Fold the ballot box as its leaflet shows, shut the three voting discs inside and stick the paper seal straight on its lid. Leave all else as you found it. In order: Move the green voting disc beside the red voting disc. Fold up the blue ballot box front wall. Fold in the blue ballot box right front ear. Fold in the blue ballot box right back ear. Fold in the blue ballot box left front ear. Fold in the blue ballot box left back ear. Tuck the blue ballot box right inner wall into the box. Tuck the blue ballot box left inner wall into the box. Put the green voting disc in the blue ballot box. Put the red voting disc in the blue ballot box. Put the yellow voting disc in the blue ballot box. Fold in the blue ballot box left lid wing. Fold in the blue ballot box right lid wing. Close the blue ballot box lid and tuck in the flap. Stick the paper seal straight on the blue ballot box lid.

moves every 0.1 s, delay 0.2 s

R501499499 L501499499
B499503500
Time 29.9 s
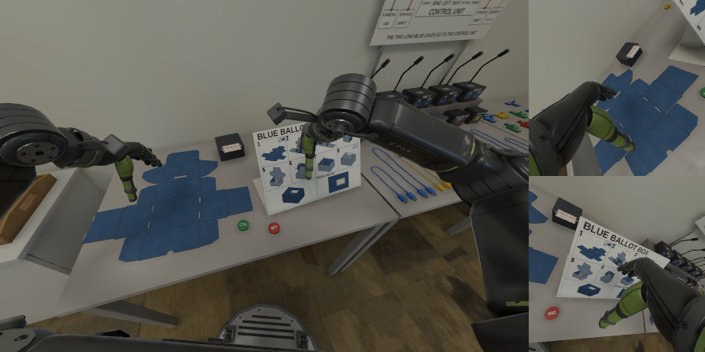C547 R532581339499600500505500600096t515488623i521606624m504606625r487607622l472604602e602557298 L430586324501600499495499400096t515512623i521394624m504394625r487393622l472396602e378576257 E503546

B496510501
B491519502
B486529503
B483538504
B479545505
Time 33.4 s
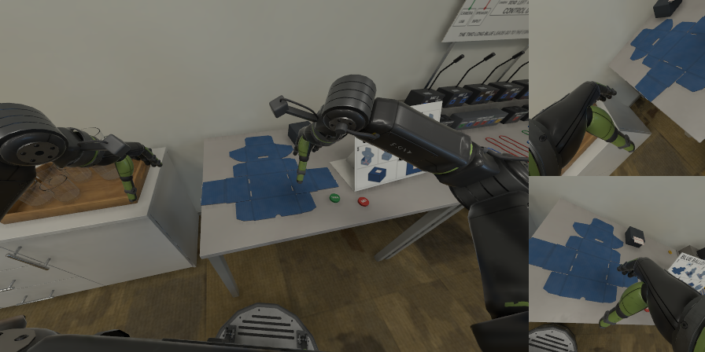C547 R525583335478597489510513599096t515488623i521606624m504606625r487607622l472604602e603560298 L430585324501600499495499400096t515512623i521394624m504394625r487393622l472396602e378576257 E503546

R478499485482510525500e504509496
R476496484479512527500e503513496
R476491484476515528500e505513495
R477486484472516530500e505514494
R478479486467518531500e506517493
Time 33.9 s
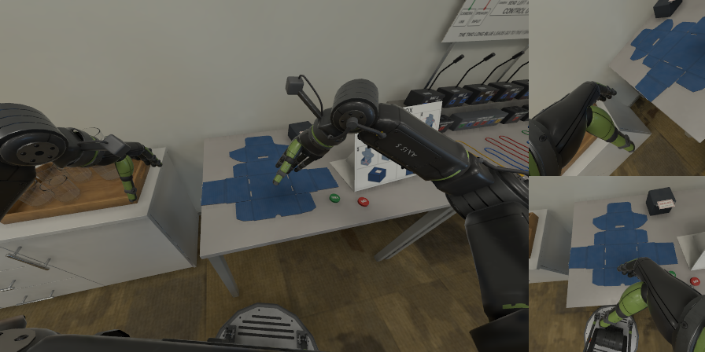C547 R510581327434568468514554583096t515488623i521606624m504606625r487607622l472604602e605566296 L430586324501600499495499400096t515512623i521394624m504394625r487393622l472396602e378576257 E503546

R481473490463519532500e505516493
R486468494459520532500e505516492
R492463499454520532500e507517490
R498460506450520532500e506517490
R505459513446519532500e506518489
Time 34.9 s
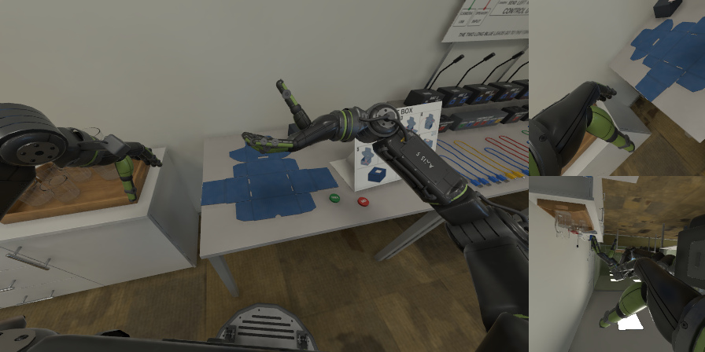C547 R506543336421450536439558446096t515488623i521606624m504606625r487607622l472604602e610582287 L430586324501600499495499400096t515512623i521394624m504394625r487393622l472396602e378576257 E503546

R521493541456510532500e496515495
R526499542464514526500e499510495
R533502542469518520500e503503495
R539508539471520515500
R541515534472520511500e508497494
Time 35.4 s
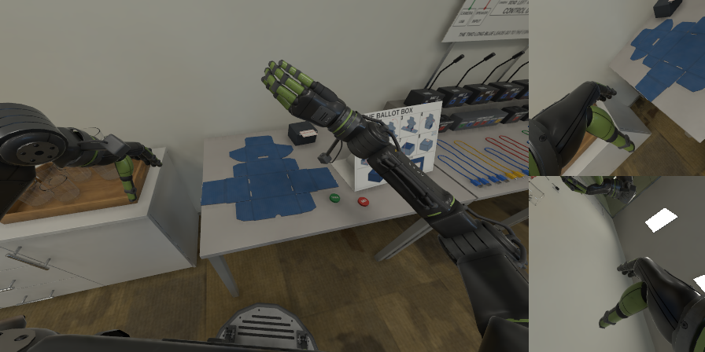C547 R522540363464474590420460456096t515488623i521606624m504606625r487607622l472604602e610589283 L430586324501600499495499400096t515512623i521394624m504394625r487393622l472396602e378576257 E503546

R540522528472519508500e508497494
R537530521471517505500e508496494
R535535514470515503500e508495494
R532539507470513503500e507496495
R530543501469512503500e507496495
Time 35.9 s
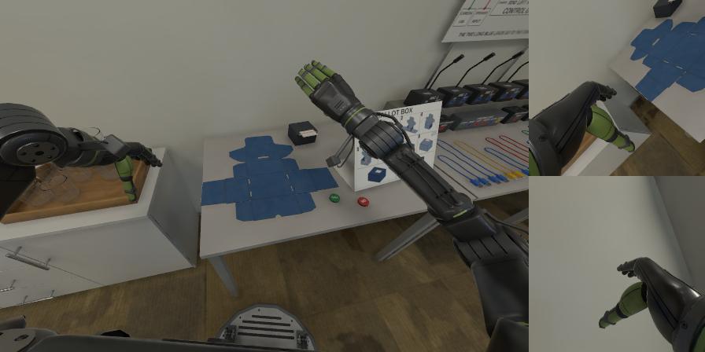C547 R543557378497524597421440512096t515488623i521606624m504606625r487607622l472604602e615587280 L430586324501600499495499400096t515512623i521394624m504394625r487393622l472396602e378576257 E503546

R529545496468511504500e507497494
R529545491468510506500e506497494
R528546487468510508500e506499493
R527542483469511509500e506499493
R525538481471511509500
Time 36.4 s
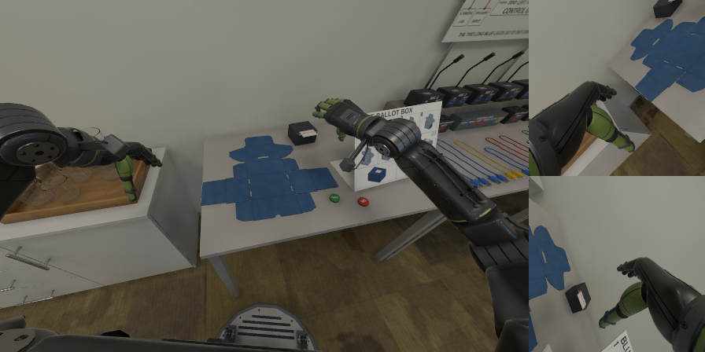C547 R559583374509575566433455560096t515488623i521606624m504606625r487607622l472604602e619586276 L430586324501600499495499400096t515512623i521394624m504394625r487393622l472396602e378576257 E503546

R522534480473511509500
R519528479476510509500
R515522480479509508500 L500499499
R512517482482508506500
R510513484485506505500
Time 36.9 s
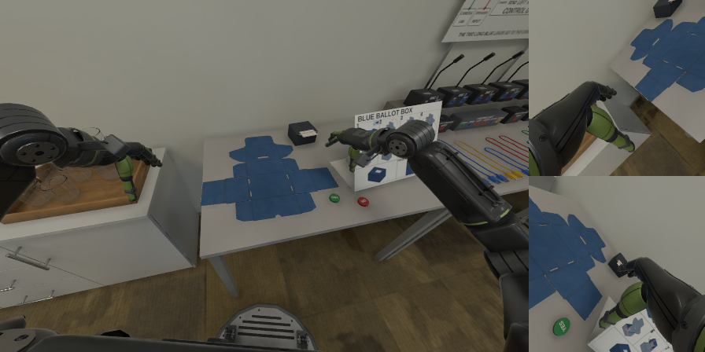C547 R570602362503597522453482586096t515488623i521606624m504606625r487607622l472604602e622585273 L430586324501600499495499400096t515512623i521394624m504394625r487393622l472396602e378576257 E503546

R507509487489505504500e500502498
R505506490492503502500e499503499
R502503494495501501500
hold
hold
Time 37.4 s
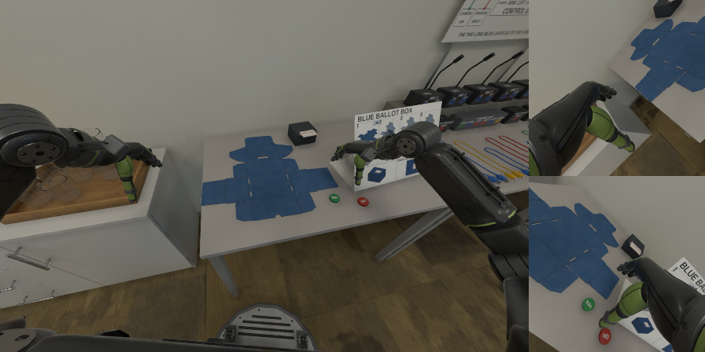C547 R573607355499600503461497592096t515488623i521606624m504606625r487607622l472604602e622585271 L430586324501600499495499400096t515512623i521394624m504394625r487393622l472396602e378576257 E503546

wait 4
R501498498
hold
hold
hold
R500519500500505500500t500505501i500495501m500494500r500494500l500496502
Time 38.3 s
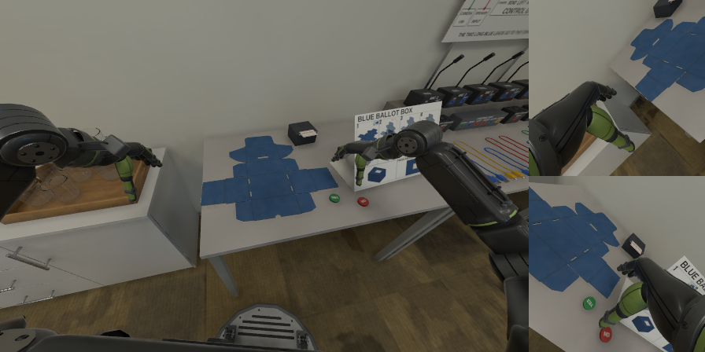C547 R573607355499600503461497592096t515488623i521606624m504606625r487607622l472604602e622585271 L430586324501600499495499400096t515512623i521394624m504394625r487393622l472396602e378576257 E503546

R500538500500510500500t500512501i500488501m500488500r500488500l500491505
R499547499500512500500i500486501m500488500r500488500
R499542499501512500500t500513500i500488500m500488500r500488500l501494503
R500526499501507500500t500512500i500489500m500488500r500488500l501491503
R500508499t500505500i500499500m500499500r500494500
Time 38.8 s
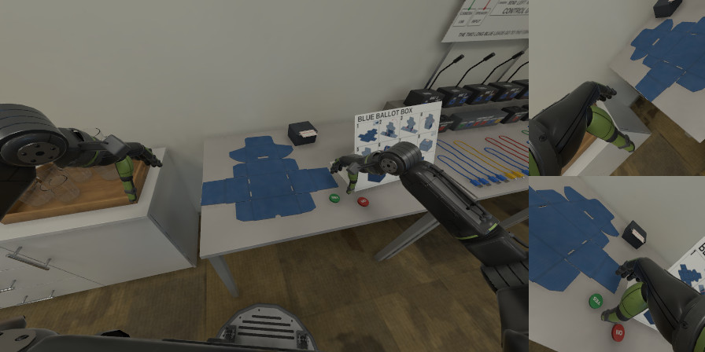C547 R573625355499600503476497597076t515501624i521591626m504593625r488593622l472596607e621593268 L430586324501600499495499400096t515512623i521394624m504394625r487393622l472396602e378576257 E503546

Rt501519499i500491500m500495500r500494500l500492501
R500499499500500500500t500505500i500498500m500498500
Rt501519498i500489499m500492499
R501506498t500498500i500499500m500499500
R501520494t499494500i500501500m500498500
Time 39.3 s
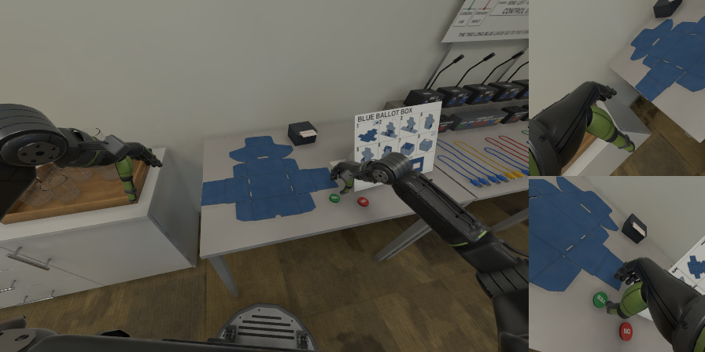C547 R573627355499600504478496597050t516518624i521581625m504584625r488583622l473585609e620594267 L430586324501600499495499400096t515512623i521394624m504394625r487393622l472396602e378576257 E503546

R501529492t499489501
R501525494
R501519498
R500515499
R500511499
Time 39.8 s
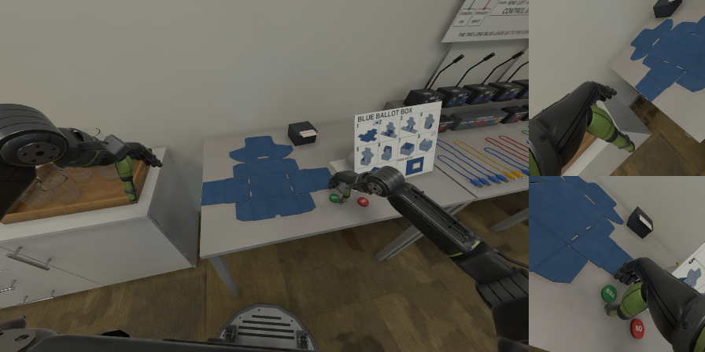C547 R573638353499600504478496597055t515512624i521582625m504582625r488583622l473585609e620597264 L430586324501600499495499400096t515512623i521394624m504394625r487393622l472396602e378576257 E503546

hold
hold
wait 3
R500500499
R500501499
R500501499
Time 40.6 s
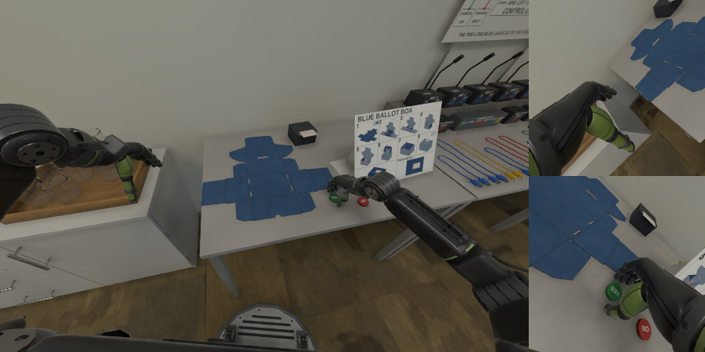C547 R573642353499600504478496597056t515511625i521582625m504582625r488583622l473585609e619599263 L430586324501600499495499400096t515512623i521394624m504394625r487393622l472396602e378576257 E503546

R501501499
hold
hold
R500499499
hold
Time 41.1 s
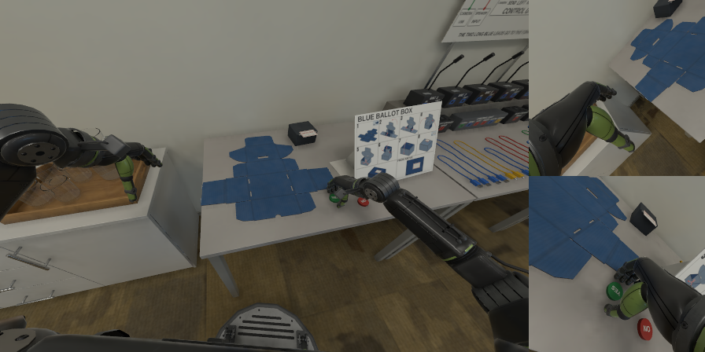C547 R573643353499600504478496597056t515511625i521582625m504582625r488583622l473585609e619599262 L430586324501600499495499400096t515512623i521394624m504394625r487393622l472396602e378576257 E503546

hold
R500500500
R500501500
R500501499
hold
R500502499
hold
Rt501501500
hold
R501499500
R502499499
R503498499
hold
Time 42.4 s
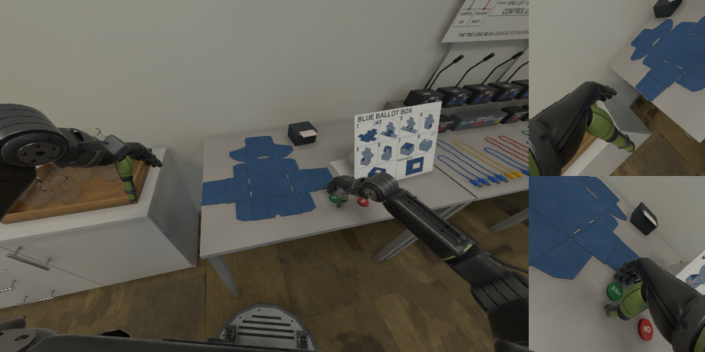C547 R573643353499600503478497597056t515511624i521582625m504582625r488583622l473585609e619599263 L430586324501600499495499400096t515512623i521394624m504394625r487393622l472396602e378576257 E503546

hold
Rt500505500i500495500m500495500r500495500l500494500
Rt500512500i500488500m500488500r500488500l500486500
Ri500488500m500488500r500488500l500487500
Rt499507500i500496500m500493500r500493500l500495500
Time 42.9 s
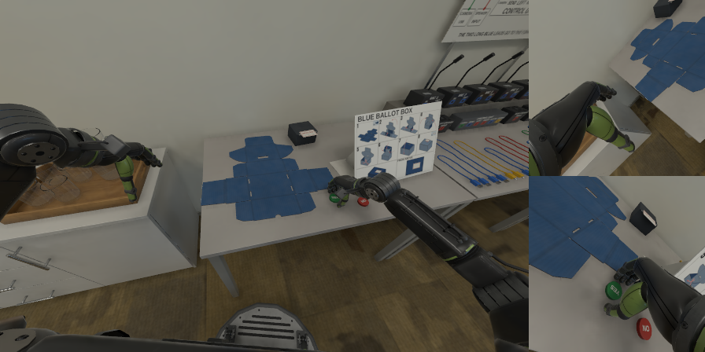C547 R574643353499600504478496597046t516516625i521577626m504577625r488578622l472578609e620599262 L430586324501600499495499400096t515512623i521394624m504394625r487393622l472396602e378576257 E503546

Rt500504499i500498499m500499499r500495500l500497500
Rt500508498i500496499m500499499r500496500l500497500
Rt501513497i500493499m500497499
Ri500493499
Ri500492498m500495499r500498500l500498500
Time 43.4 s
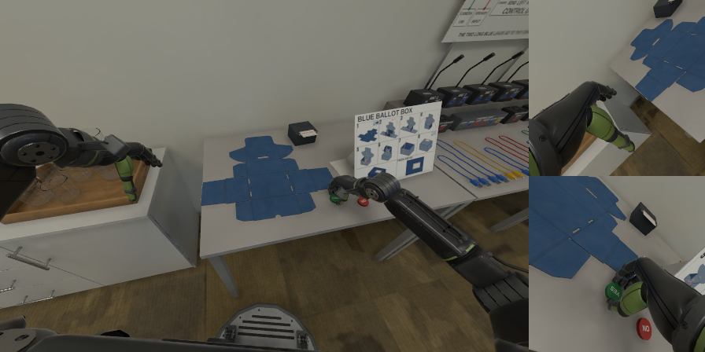C547 R574643353499600504478496597033t515524624i521571625m504572625r488568622l472570609e620599262 L430586324501600499495499400096t515512623i521394624m504394625r487393622l472396602e378576257 E503546

Rt501511498i499491498m500494499r500498500
Rl500498500
R501499499i499493499r500499500
R504495499t500510498i500497500r500499500l500499500
R509488499t500511498i500495500m500494499r500498500l500498500
